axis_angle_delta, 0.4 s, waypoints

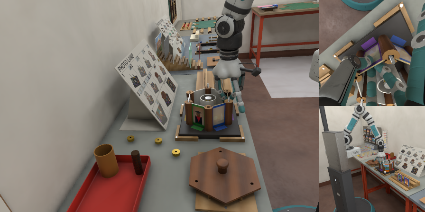R 296 -302 107, 0 0 -100, 94 -33 0, 4, tips 0 -9 147, 110 -36 132, 7 8 148, -7 9 147, -112 -37 129. Base. Camera 608 387 502, -8 -87 -48, -98 15 -12

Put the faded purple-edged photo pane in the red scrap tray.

position: 0.0 0.0 4.2; rotation: -0.65 -0.74 -0.17 0.2; gripper: 0.0; thumb: 0.0 0.9 -0.5; index: 0.1 0.0 -0.1; middle: -0.7 -0.9 -0.6; ring: 0.7 -0.7 -0.5; little: 0.4 0.2 0.3
base: 0.0 0.0 0.0
